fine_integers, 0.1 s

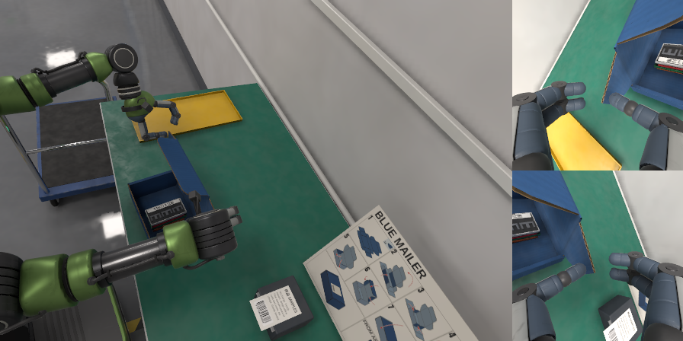R 563 -171 208, 63 40 -66, 77 -35 53, 29, tips 0 -24 129, 12 23 131, -12 23 131. L 565 165 208, 63 -41 -66, -78 -34 -53, 30, tips 0 24 129, 12 -23 131, -12 -23 130. Base. Camera 332 -519 913, 43 48 -76, 85 -50 16
56251,-17102,20816,21735,17421,12464,2930,0,-2371,12944,1152,2264,13086,-1151,2273,13091,56483,16456,20829,-21651,17551,-12547,2968,0,2370,12944,1151,-2326,13075,-1152,-2291,13040,0,0,0

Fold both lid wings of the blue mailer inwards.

55987,-15265,17963,21625,17397,12584,2128,0,-1871,12944,1152,1764,13086,-1152,1773,13091,56122,14671,18074,-21524,17511,-12617,2179,0,1870,12944,1151,-1826,13075,-1152,-1791,13040,11,2,0
